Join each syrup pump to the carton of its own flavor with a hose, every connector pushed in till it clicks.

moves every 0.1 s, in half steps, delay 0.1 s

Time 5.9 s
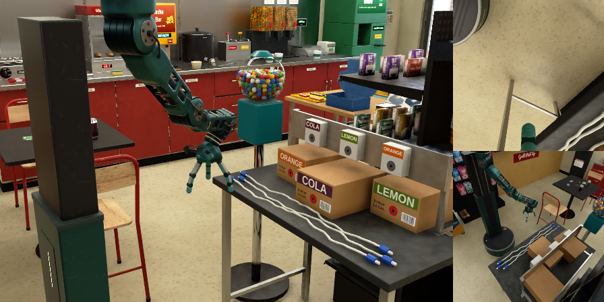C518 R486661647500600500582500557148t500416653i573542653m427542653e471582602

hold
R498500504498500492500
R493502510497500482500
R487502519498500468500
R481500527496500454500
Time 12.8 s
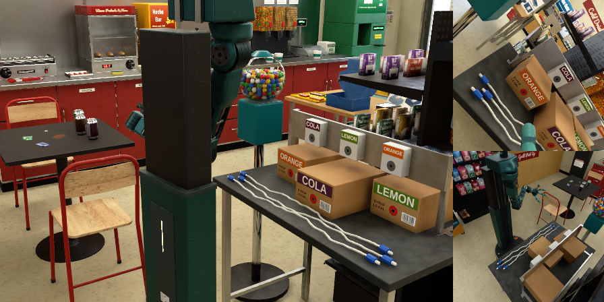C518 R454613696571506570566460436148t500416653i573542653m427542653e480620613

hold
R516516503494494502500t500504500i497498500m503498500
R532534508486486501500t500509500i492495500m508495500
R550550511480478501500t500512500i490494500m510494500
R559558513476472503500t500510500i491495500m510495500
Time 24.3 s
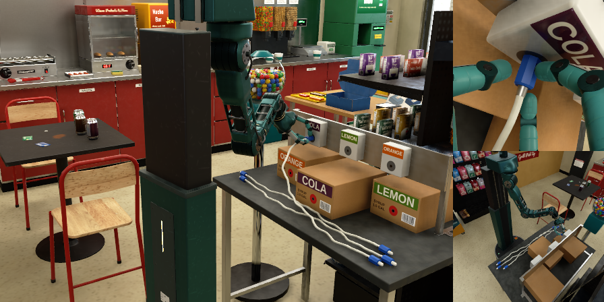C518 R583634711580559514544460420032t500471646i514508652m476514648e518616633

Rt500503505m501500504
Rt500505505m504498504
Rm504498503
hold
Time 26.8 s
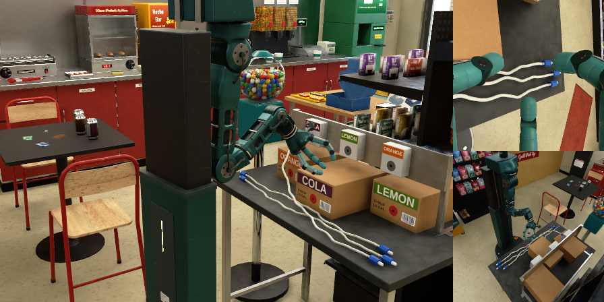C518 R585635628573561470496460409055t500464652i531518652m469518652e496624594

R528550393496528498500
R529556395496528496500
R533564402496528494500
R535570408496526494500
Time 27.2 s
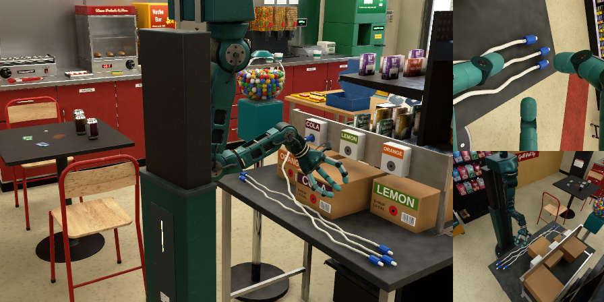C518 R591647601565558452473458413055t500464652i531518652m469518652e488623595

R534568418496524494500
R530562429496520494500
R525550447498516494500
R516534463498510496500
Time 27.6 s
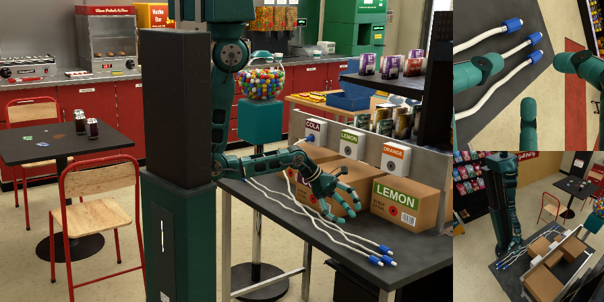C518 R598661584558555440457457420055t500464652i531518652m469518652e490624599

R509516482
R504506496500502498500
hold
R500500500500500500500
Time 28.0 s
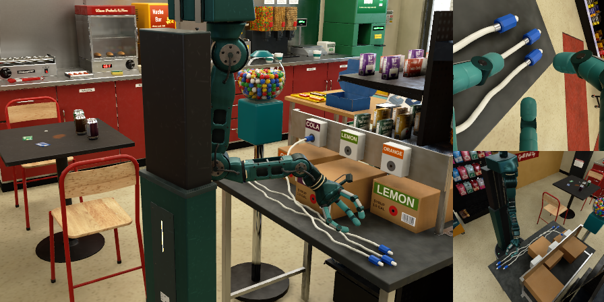C518 R599664580557553437454458422055t500464652i531518652m469518652e492624599

hold
hold
R502500492500498500500t500501500i498499500m502499500
R505502484502496500500t500503500i496498500m504498500
R509504472504496498500
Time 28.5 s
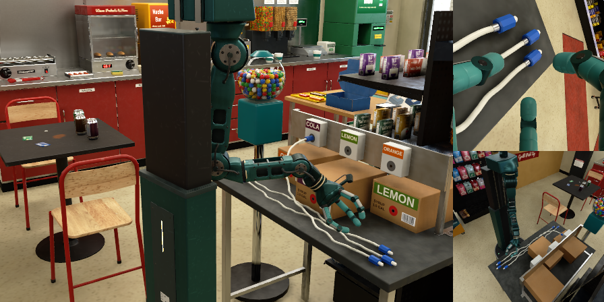C518 R600665579558554438455458421054t500465652i530518652m469518652e493624600

R512506463504494498500t500503500i496498500m504498500
R514508455504492498500t500503500i496498500m504498500
R517512451504490496500t500503500
R519516447504488494500t500503500
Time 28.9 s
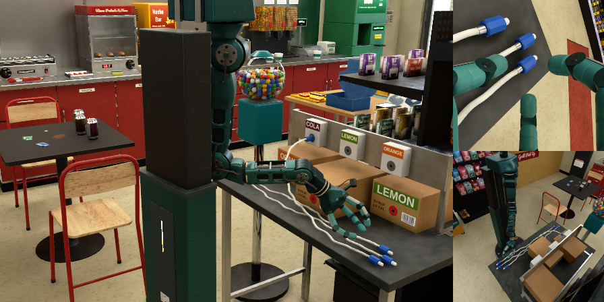C518 R602666572561555442458461418046t500468652i526515652m473515652e495624601

R517522447504490494500t500503499i495497498m505497498
R519528451504492496500t500514496i482490492m519489492
R518536459502492496500t500501500i498499499m502499499
R515536473t500509497i489493495m512493495
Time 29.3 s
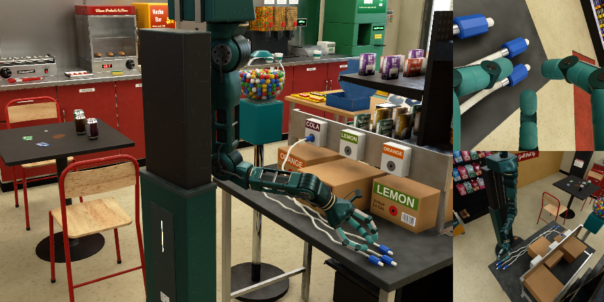C518 R607672560568554450463466414023t500477650i516509648m484509649e501624601

R511532485500498500500t500493503i510506505m489506505
R508528492
R506522494m490506504
R502514498
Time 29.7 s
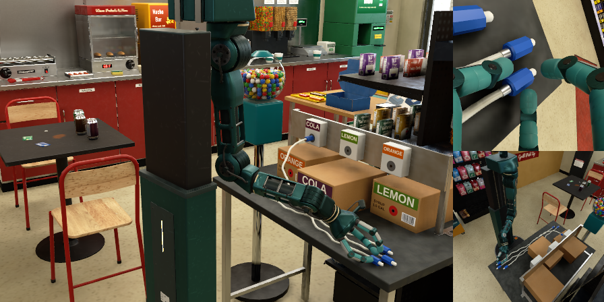C518 R609679557569554451464466413035t500473652i522513652m478513652e506624598

hold
R500500500
hold
Rt500502500i497498500m502499500
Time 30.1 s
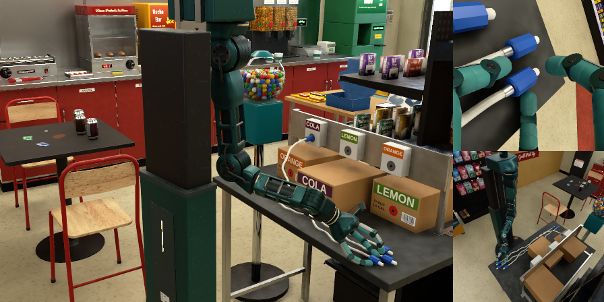C518 R610680556569554451464466413039t500472652i524514653m476514652e507624598

R500502500t500508500i492496500m507496500
R500504502t500512500i489494500m510494500
R500504502t500507500i495497500m505497500
R500504502t500509496i487492494m513493494
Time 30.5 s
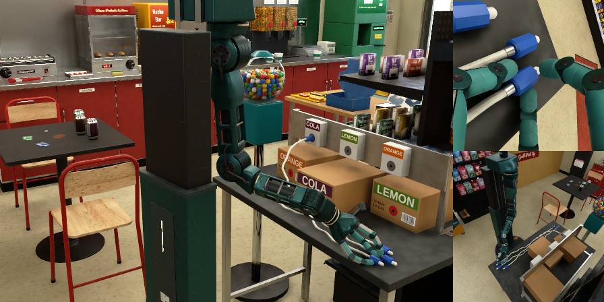C518 R610680557569554451464466413024t500480653i517510653m482511653e507624598

R500506502t500521487i473485480m528484480
R500506502t500533477i463478464m540477463
Rt500533476i471483470m540477462
Rt500532478i472484474m540477463
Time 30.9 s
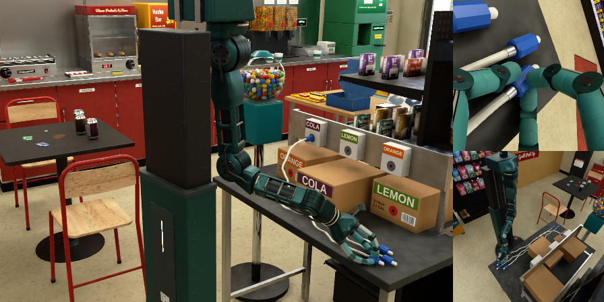C518 R610680557569553450464466413011t500483651i505503646m484509651e507624598

Ri474485476
Ri475485478
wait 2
Ri510506506m540477462
Ri516509509
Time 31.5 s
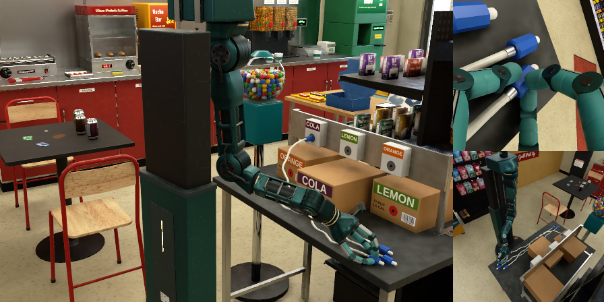C518 R610680557569553450464466413010t500483650i505503645m484509651e507624598

Ri520512510
Ri513507506
Ri498499499
Ri490494496
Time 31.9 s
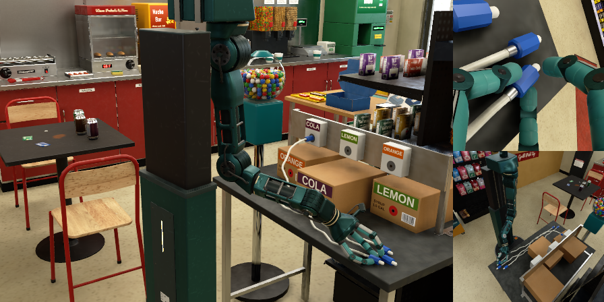C518 R610681557569553451464466413023t500484650i522513654m484509651e507624598

hold
hold
hold
R500488500
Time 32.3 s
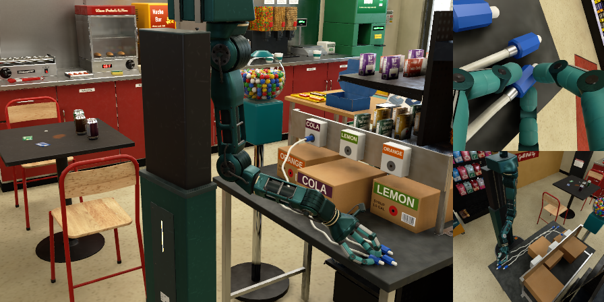C518 R610681557569554451464466413016t500484650i512507650m484509651e507624598

R498470504502498500500
R487454517502490498500
R472450539504478500500
R457458564506464500500
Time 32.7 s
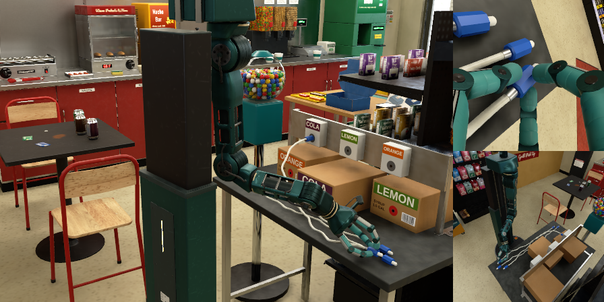C518 R609675558570554454467467412015t500484650i512507650m484509651e504624599

R448472581508454500500
R445484591510450501500
R445492593510448501500
R445500593510448501500
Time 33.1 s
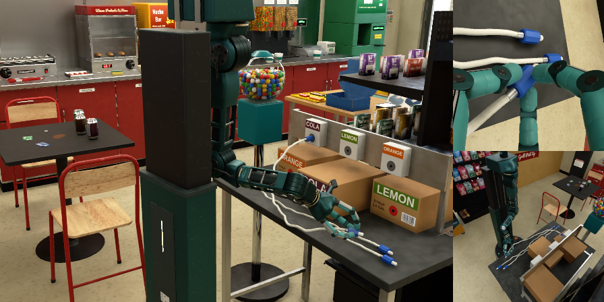C518 R596668578581557485501473404015t500484650i512507650m484509651e495624605

R445502593512448501500
R445504593512448499500
R445504593512448499500
R445506593512446499500
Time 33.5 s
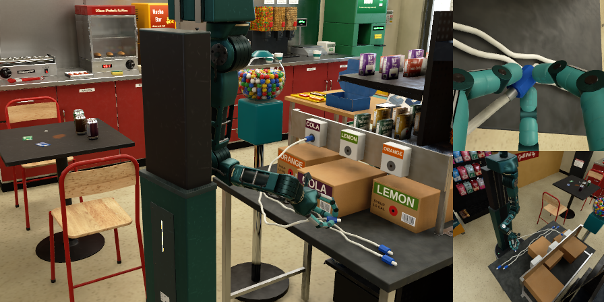C518 R584668599580556521537480409015t500484650i512507650m484509651e491623608

R445508593514446499500
R445510597514448499500
R447512599512450497500
R459516596510456497500
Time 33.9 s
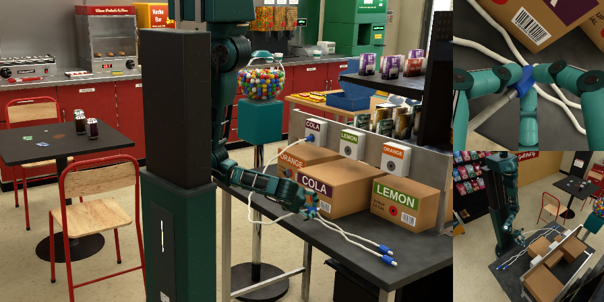C518 R572670621566551554569487429015t500484650i512507650m484509651e489623608

R478518585510464497500
R503512560506480498500
R524504535502492500500
R521500515
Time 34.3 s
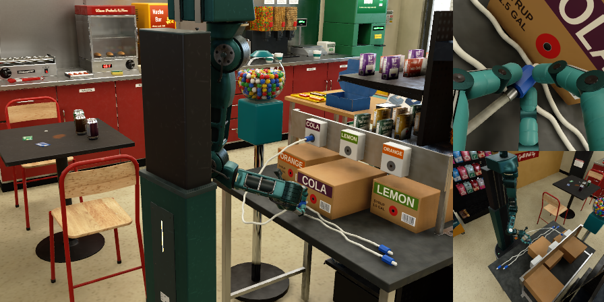C518 R569673637554547570582488444015t500484650i512507650m484509651e490623603

R508500504
hold
hold
R504498506
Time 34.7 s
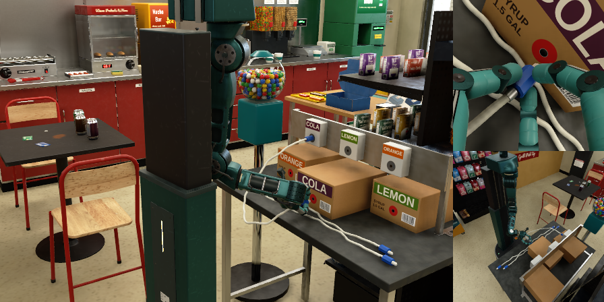C518 R570673639554547570582488444015t500484650i512507650m484509651e492624602

R509498512498500502500
R511498515496498504500
R509496514498498504500
R509496511
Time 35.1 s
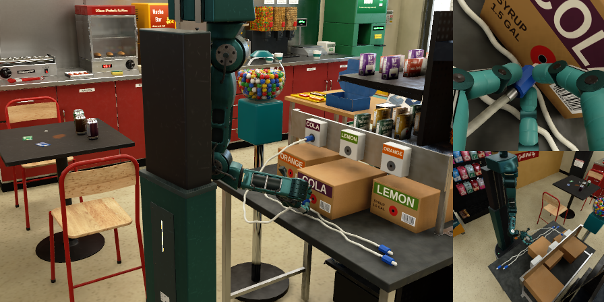C518 R572672641553549570583489445015t500484650i512507650m484509651e494624602

R512498509
R516500509
R517500511
R519500511
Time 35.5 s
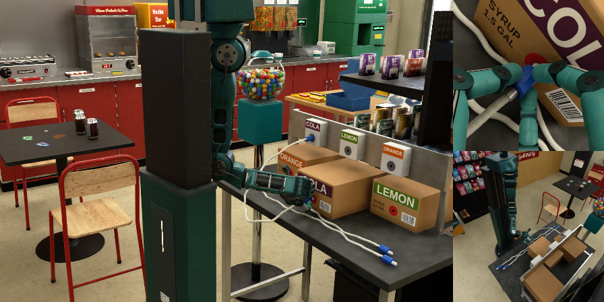C518 R575672643552549570583489445015t500484650i512507650m484509651e496624601

R523498513
R525498515
R527498515
R529498518500500498500
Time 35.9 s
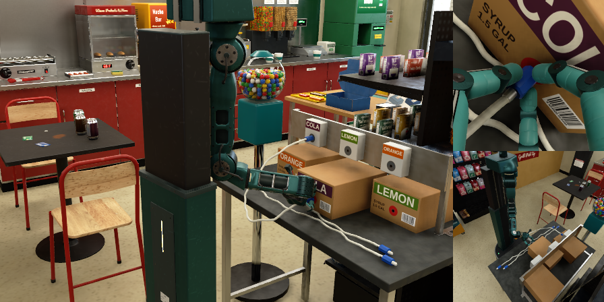C518 R577672645552550570583490445015t500484649i512507650m484509651e499624600

R527500515i500500499
R527498515i502501500
Ri503502500
Ri505503502
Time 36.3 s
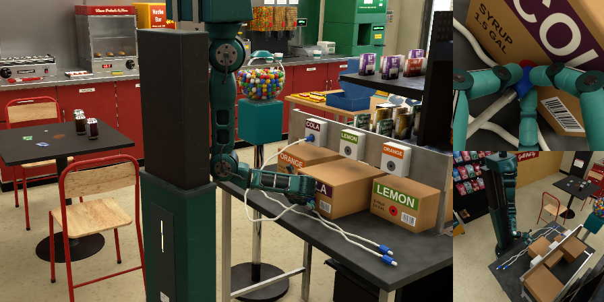C518 R578672645551550570583490446013t500484649i509505648m484509651e500624600

Ri506504503
Ri508505505
R516498507
R504498502
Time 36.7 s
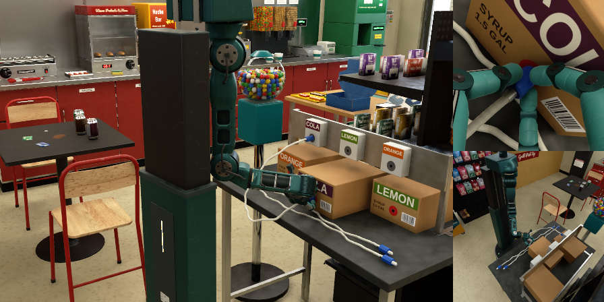C518 R578672646551550570583490446014t500484649i509505648m484509651e500624600

R498500498
R494500496
Ri499500499
Ri498499498
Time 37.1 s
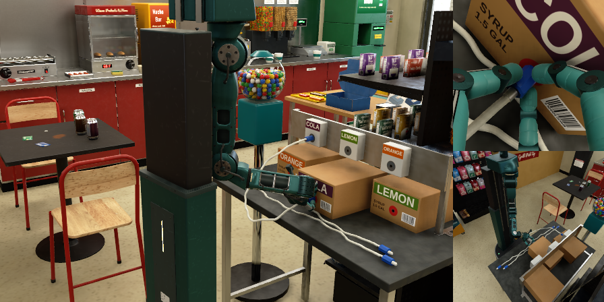C518 R578672645552549570583489445015t500484650i511507650m484509651e499624600

R494500498i498499497
hold
Rt500524485i502501504m535480471
Rt500489499i504503505m502499496
Rt500482499m490506498
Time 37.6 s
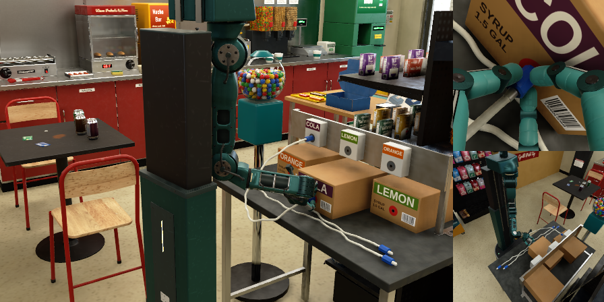C518 R578672645552549570583489445014t500484650i510506648m484509651e499624600

Rt500484498i504502503
Rt500488499i505503503m489506498
Rt500501502i502501501m494504502
R500500500t500506503i501500500m499500503
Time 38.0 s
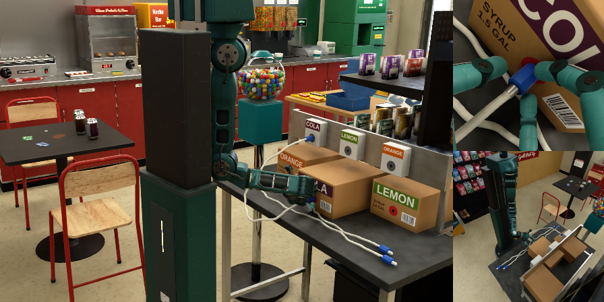C518 R577672645552549570583489445035t500467648i514508653m475514649e498624600

Rt500508503i500500499m502499503
Ri499500499
hold
Rm502499501
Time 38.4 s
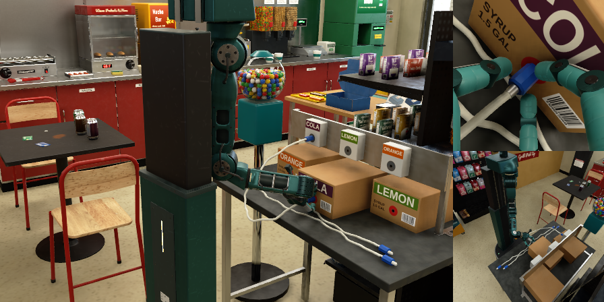C518 R577672645552549570583490445031t500474651i514508652m475515651e498624600

Rt500499501
hold
Ri505503500
R494490492t500494500i514508500m496503500
R483474479t500493500i516509500m494504500
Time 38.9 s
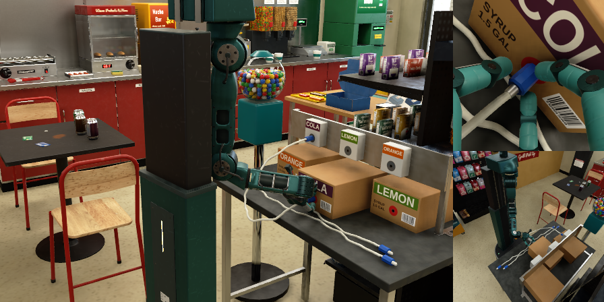C518 R577672645552549570583490445032t500473652i515509652m476514652e498624600

R478460459498508502500
R481450439494516504500
R494454428490528507500
R514468423485540513500
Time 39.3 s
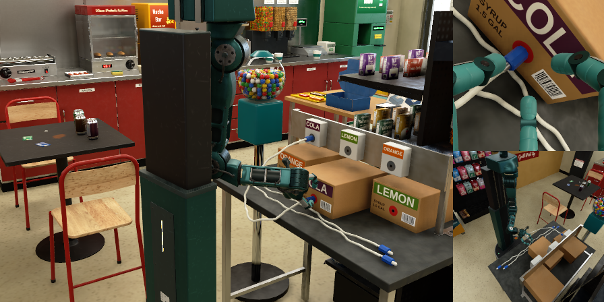C518 R573663634556553564579489439051t500466652i529517652m471517652e492624602

R532484426483548515500
R542494432481552513500
R545500440481552511500
R547502446484552509500
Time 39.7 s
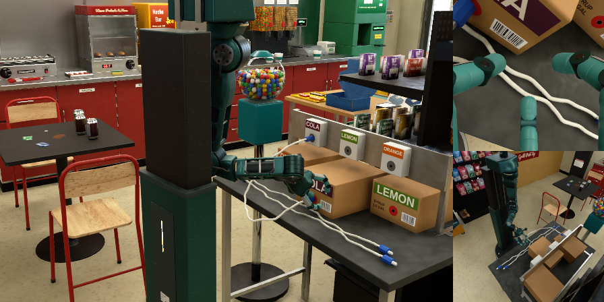C518 R581660618568566533554487417052t500466652i530517652m470517652e489623605

R547504450484552507500
R546506454484552505500
R548508454484552503500
R550510455486552503500
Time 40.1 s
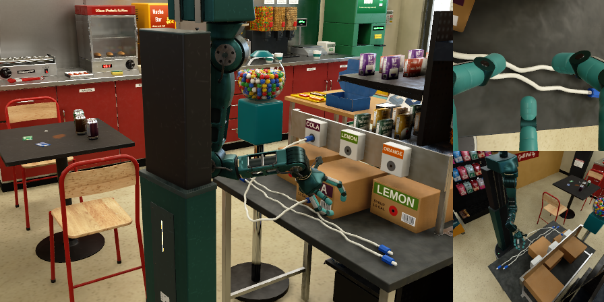C518 R591662606570572497519478404052t500466652i530517652m470517652e489623603

R548510458486552501500
R548510458486552501500
R548512460486552499500
R548512462486550499500
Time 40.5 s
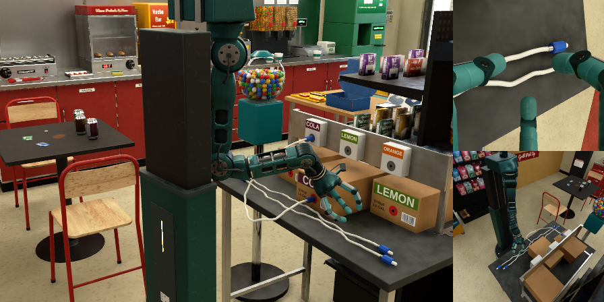C518 R601664595561570464481468407052t500466652i530517652m470517652e496624600

R546512464488550497500
R546512464488550497500
R544512466488548497500
R544510466488548495500
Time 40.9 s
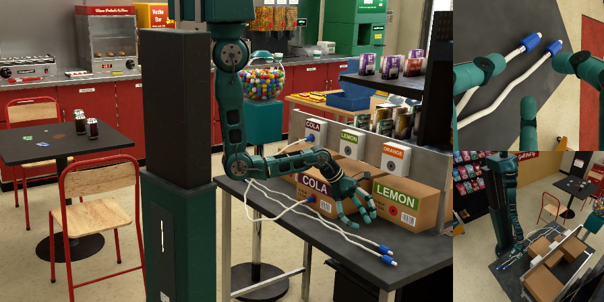C518 R611666586543565437448461424052t500466652i530517652m470517652e510624601

R544510466488548495500
R542510466488546495500
R538508468490542495500
R532506472492538496500
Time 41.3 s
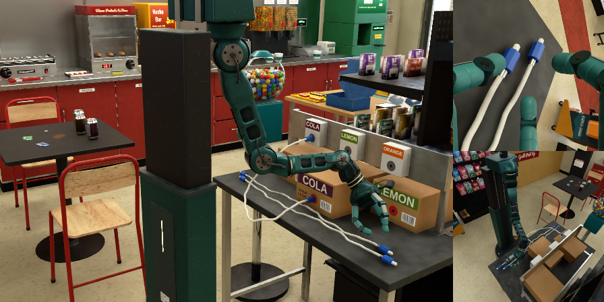C518 R620668578520557420424457451052t500466652i530517652m470517652e528621604

R521504477494530496500
R515504485496520496500
R506502492498510498500
hold
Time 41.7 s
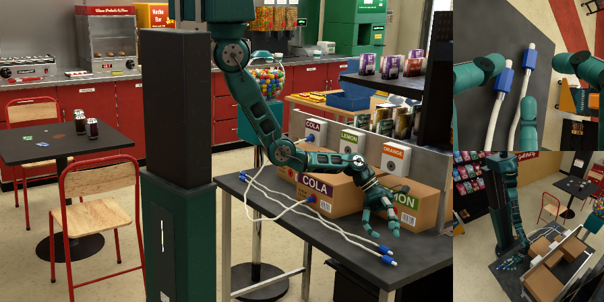C518 R624669574505553416415458468052t500466652i530517652m470517652e543614607

hold
hold
R493506480t500503500i498499500m503498500
R486514457502498500500i497498500
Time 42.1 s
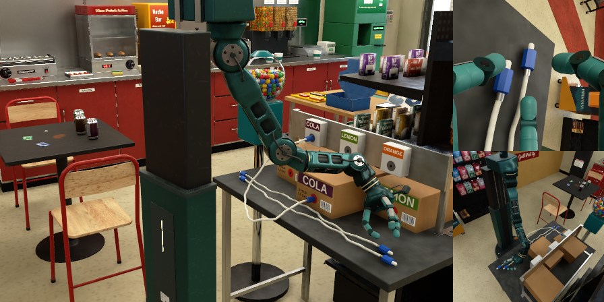C518 R624669573505553416415458469052t500466652i530517652m470517652e544614607

R477522439502496500500t500503500m503498500
R474526431t500504499i495497499m506497498
R481530445500498500500t500514495i482490493m518490492
R494530468t500502499i497498499m503498499
